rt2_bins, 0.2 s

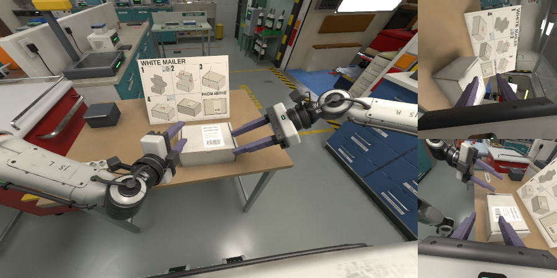R 438 -137 153, 15 80 -58, 98 -18 0, 67. L 491 37 165, 89 -34 -31, 33 0 95, 52. Base. Head -7 48. Camera 148 -10 505, 66 -9 -74, -13 -99 0

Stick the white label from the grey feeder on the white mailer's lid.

0 112 105 130 128 128 129 96 154 156 127 128 128 128 95 128 128 128 128 128
